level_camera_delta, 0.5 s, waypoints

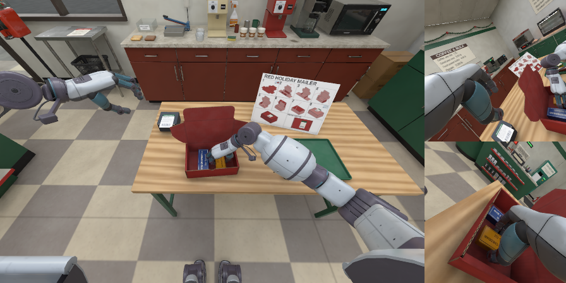R 41 687 406, -1 99 14, -100 0 -8, 48, tips 22 23 153, 30 91 155, 6 91 154. L -291 333 438, 35 86 36, -62 51 -60, 46, tips 22 -25 153, 30 -91 154, 6 -92 154. Base. Head 0 52. Camera 714, 0 79 62, 100 0 0

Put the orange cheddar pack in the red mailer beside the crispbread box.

R500480500500500500504t500497500i500502500m500502500 L500500500500500500501t500500500i500500500m500500500 B500500500
